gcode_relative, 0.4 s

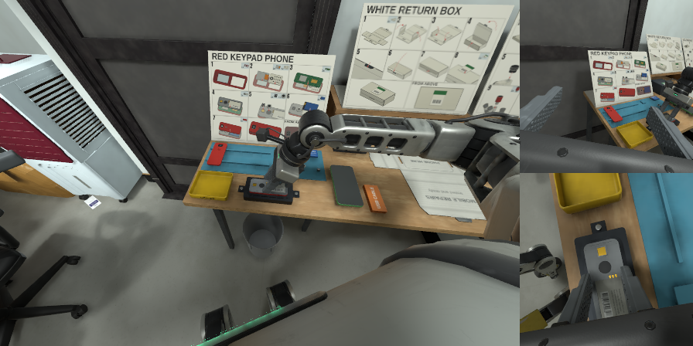R 388 -144 846, 17 38 -91, 90 -43 -1, 37. L 428 281 1085, 59 -80 -7, -80 -58 -13, 110. Base. Camera 113 -25 1247, 61 -21 -77, -33 -95 0

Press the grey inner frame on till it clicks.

T1 G91 G1 X0.2 Y0.0 Z-4.2 A0.0 B0.0 C0.0 S32.3
